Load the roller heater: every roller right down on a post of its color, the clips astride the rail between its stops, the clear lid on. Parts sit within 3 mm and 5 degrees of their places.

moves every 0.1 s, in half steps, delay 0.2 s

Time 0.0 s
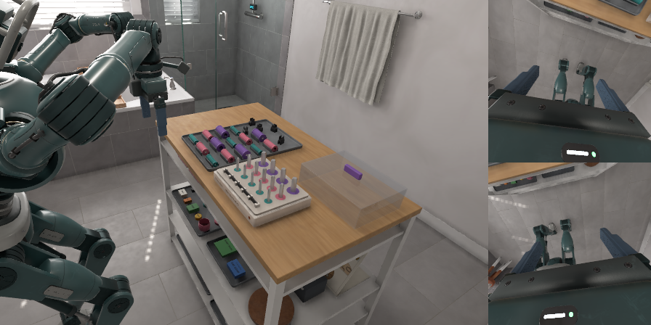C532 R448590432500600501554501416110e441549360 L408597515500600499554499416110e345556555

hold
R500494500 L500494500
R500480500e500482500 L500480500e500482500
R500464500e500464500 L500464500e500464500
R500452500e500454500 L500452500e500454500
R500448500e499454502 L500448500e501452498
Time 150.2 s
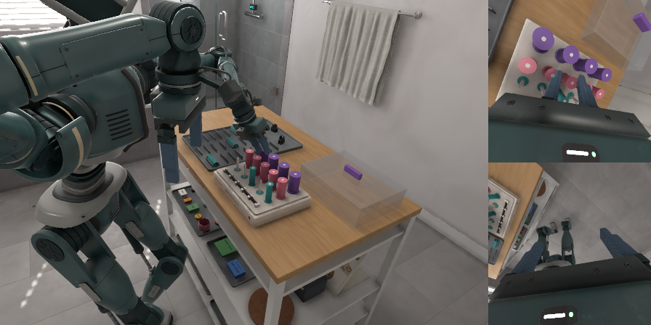C532 R479574365501600500482501402110e424532316 L523630475546589502566468432030e480576547

L465504549472476511500
L463506548471474512500
L460510548471474512500
L456520543471476512500
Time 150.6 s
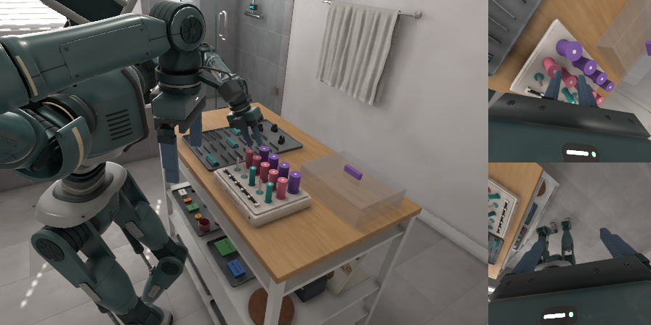C532 R479574365501600501482501402110e424532316 L516631487538592491580462453030e463576559

L453532541473476514500e406500529
L451552537473476514500e412498520
L449568536472476511500e415494515
L445554534472476511500e415490511
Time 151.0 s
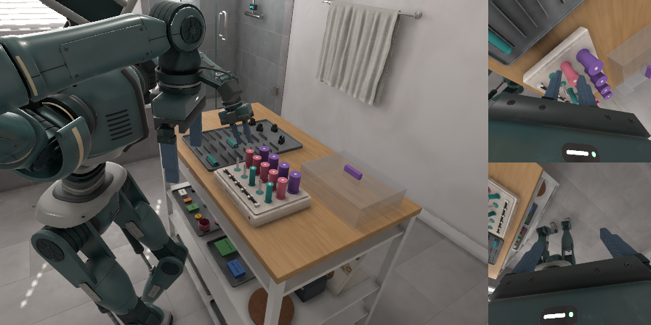C532 R479574365501600500482501402110e424533316 L507635496533592477590463478030e443575567

L444530533471476512500
L443518530471476512500
L444518526473476514500
L447514521473476514500
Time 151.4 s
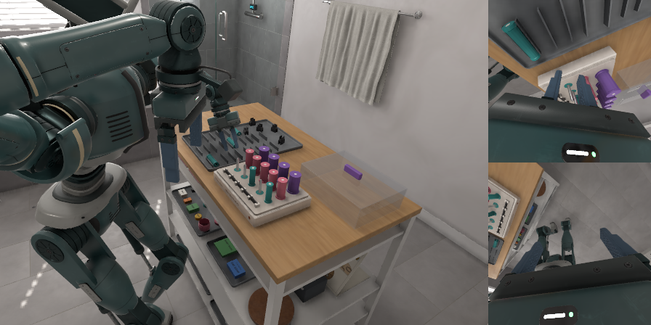C532 R479573365501600500482501402110e424533316 L496646504530588463595468503030e424573569

L452514517471474512500e437492487
L458514514472474511500e440502486
L465514511472476511500
L471512508472478511500
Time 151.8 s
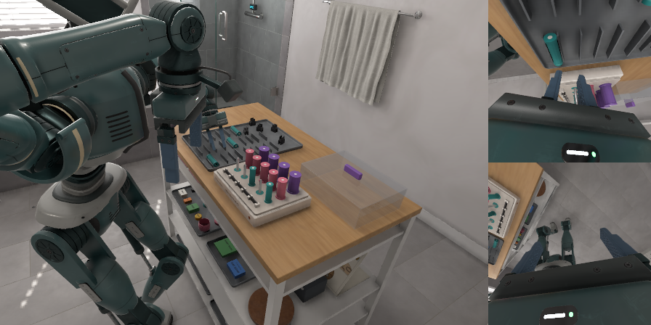C532 R479574365501600500482501402110e424533316 L484649509531582451594480527030e408570567

L476512504474478512500
L483510504480484509500
L489508503490490505500
L496506502495496504500
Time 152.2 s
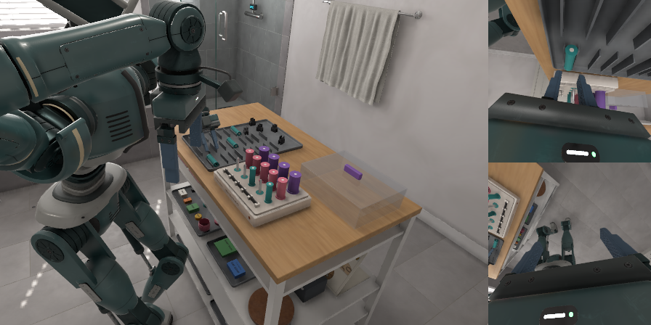C532 R479574365501600500482501402110e424533316 L478652511534573441589495546030e399572564

L500502500
L500500500500500500500
hold
L498500499
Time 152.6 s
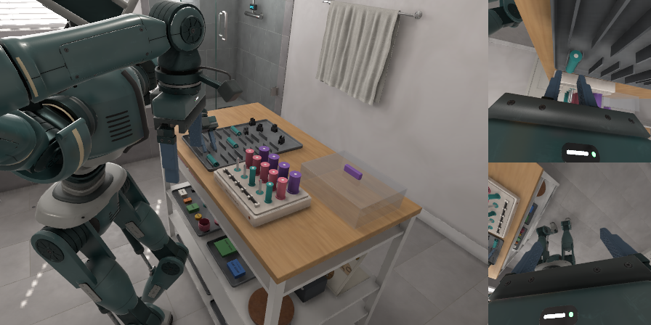C532 R479574365501600500482501402110e424533316 L477653512535571439587500550030e397573564

hold
hold
L502512501
L503524502500498500495
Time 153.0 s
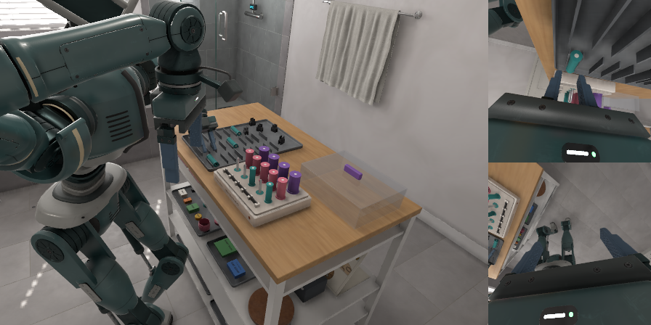C532 R479574365501600500482501402110e424533316 L476653511535571439587500550030e397573564

L503528502
L502526501
L500520500
L500514500
